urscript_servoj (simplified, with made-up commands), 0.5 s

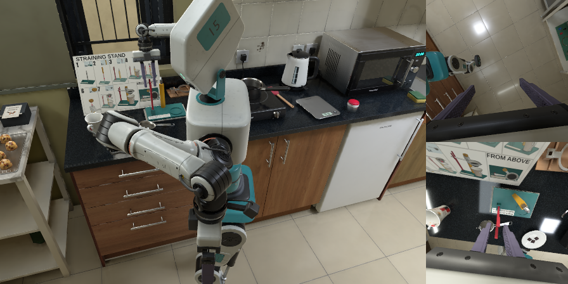R joints -14 117 9 85 -48 92 71, 383 -470 1102, -8 25 -97, -95 -32 0, 34. L joints 125 14 55 118 49 93 36, 55 521 1172, 0 0 -100, 0 100 0, 128. Torso joints 398. Base. Camera 55 937 1850, 0 -79 -62, -100 -2 3
right: servoj([-0.2375, 2.0506, 0.1565, 1.4806, -0.8450, 1.5976, 1.2364])
right: rq_move(186)
left: servoj([2.1763, 0.2436, 0.9596, 2.0585, 0.8538, 1.6291, 0.6312])
left: rq_move(0)
set_torso([0.398])
set_base([0.000, 0.000, 0.0000])

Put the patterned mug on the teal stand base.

right: servoj([-0.0935, 1.9623, 0.1991, 1.5895, -0.9118, 1.6580, 1.3334])
right: rq_move(107)
left: servoj([2.1761, 0.2423, 0.9582, 2.0606, 0.8529, 1.6289, 0.6297])
set_base([0.000, 0.000, -0.0002])
